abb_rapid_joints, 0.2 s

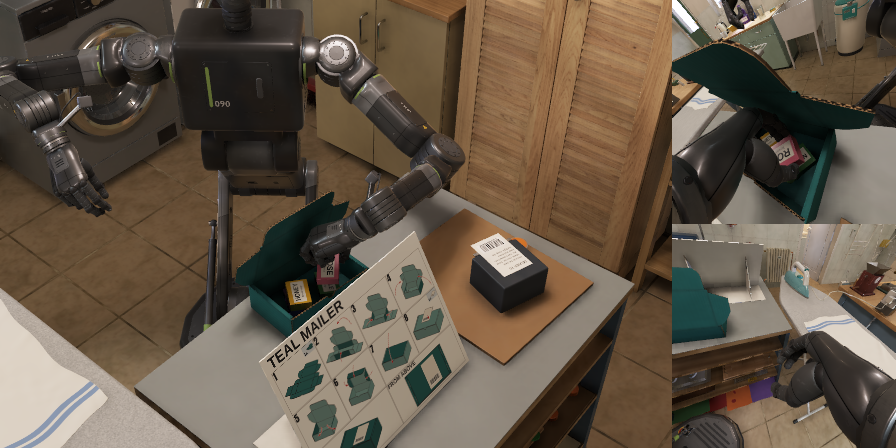R joints 60 81 -44 122 97 -60 37, 400 -251 1073, -10 46 -88, 98 21 -1, 30, tips 15 24 124, 23 70 126, 6 69 125, -10 40 66, -21 39 59. L joints 53 46 -40 90 103 -94 -49, 427 214 948, -21 -6 -98, -3 100 -5, 41, tips 15 -17 124, 23 -73 125, 6 -73 125, -10 -42 56, -22 -42 51. Torso joints 303. Base. Camera 1835 308 2279, -75 -4 -66, -4 100 -1
T_ROB_R: MoveAbsJ [59.8,81.2,-43.8,122.3,97.4,-59.9,36.7], vmax, fine, tool0;
T_ROB_R: g_MoveTo 30.0;
T_ROB_R: Set_thumb [15.1,24.3,124.2];
T_ROB_R: Set_index [23.5,69.5,125.6];
T_ROB_R: Set_middle [6.4,69.0,125.1];
T_ROB_R: Set_ring [-10.1,40.4,65.9];
T_ROB_R: Set_little [-21.0,39.4,59.4];
T_ROB_L: MoveAbsJ [52.8,46.3,-39.9,90.2,102.9,-93.6,-49.1], vmax, fine, tool0;
T_ROB_L: g_MoveTo 41.2;
T_ROB_L: Set_thumb [15.3,-16.7,124.3];
T_ROB_L: Set_index [23.4,-73.0,125.0];
T_ROB_L: Set_middle [6.4,-72.8,125.4];
T_ROB_L: Set_ring [-10.5,-42.3,55.9];
T_ROB_L: Set_little [-22.0,-42.1,51.1];
Set_torso [303.4];
Set_base [0.0,0.0,0.0];

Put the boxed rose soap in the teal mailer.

T_ROB_R: MoveAbsJ [59.8,81.2,-43.8,122.3,97.5,-59.8,36.7], vmax, fine, tool0;
T_ROB_R: g_MoveTo 29.8;
T_ROB_R: Set_thumb [15.2,24.0,124.3];
T_ROB_R: Set_index [23.4,69.0,125.1];
T_ROB_R: Set_middle [6.4,69.1,125.2];
T_ROB_R: Set_little [-20.6,39.4,59.5];
T_ROB_L: MoveAbsJ [49.6,45.8,-40.8,90.2,101.0,-91.2,-51.6], vmax, fine, tool0;
T_ROB_L: g_MoveTo 26.2;
T_ROB_L: Set_thumb [15.9,-35.1,120.7];
T_ROB_L: Set_index [22.6,-65.3,123.6];
T_ROB_L: Set_middle [6.1,-63.5,122.5];
T_ROB_L: Set_ring [-10.2,-42.1,56.3];
T_ROB_L: Set_little [-21.2,-41.3,51.8];
Set_base [0.0,-0.1,0.0];
